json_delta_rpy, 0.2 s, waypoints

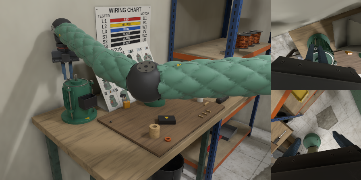R 686 -277 1133, 0 0 -100, 0 -100 0, 110. L 690 976 973, 0 0 -100, -2 -100 0, 15. Base. Camera -301 958 1296, 89 -27 -38, -29 -96 0

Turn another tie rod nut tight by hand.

{"right": {"position": {"x": 0.0, "y": 0.0, "z": 0.3}}, "left": {"position": {"x": -1.3, "y": 4.3, "z": 0.1}, "rotation": {"roll": -0.1, "pitch": 0.1, "yaw": 47.4}}, "base": {"forward": -0.1, "left": 0.0, "turn_left": 0.0}}
